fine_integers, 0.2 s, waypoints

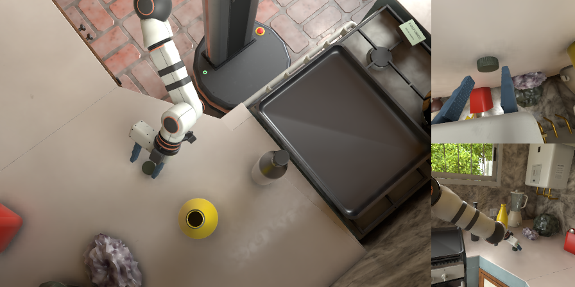R 314 -635 34, 17 -63 -76, 97 26 0, 64. Camera 510 -570 1030, -15 12 -98, 62 78 0
31357,-63489,3357,15330,19960,-5705,6434

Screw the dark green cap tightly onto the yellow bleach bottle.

31229,-63479,2271,15322,19938,-5720,6433
